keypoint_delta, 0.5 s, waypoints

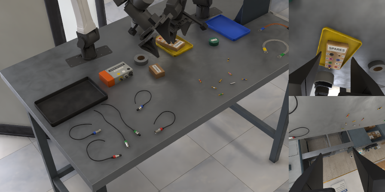R 23 831 1183, 67 67 -32, 55 -16 82, 75. L 100 952 1430, -19 97 18, -67 1 -74, 74. Camera 1012, -3 67 74, 100 5 0

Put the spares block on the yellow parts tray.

R500500500503499504498501496 L507460488495499498501499505
